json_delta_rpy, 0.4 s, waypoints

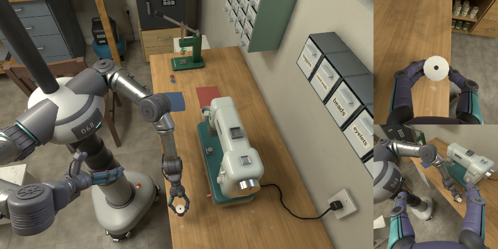R 348 -103 502, -17 80 -57, 98 18 -3, 83, tips 0 -50 96, 8 49 97, -8 49 97. L 477 11 86, 54 -50 -68, -67 -74 1, 25, tips 0 19 96, 8 -17 97, -8 -18 97. Camera 647 -192 997, -34 48 -81, 82 58 0

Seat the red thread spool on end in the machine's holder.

{"right": {"position": {"x": -0.3, "y": 0.1, "z": 0.0}}, "left": {"position": {"x": -18.7, "y": 100.6, "z": 130.6}, "rotation": {"roll": 1.1, "pitch": 0.9, "yaw": 22.5}, "grip": 0.12, "thumb": {"thumb_x": 0.0, "thumb_y": -24.0, "thumb_z": -11.0}, "index": {"index_x": 0.0, "index_y": 18.2, "index_z": -7.3}, "middle": {"middle_x": 0.0, "middle_y": 21.0, "middle_z": -8.0}}}
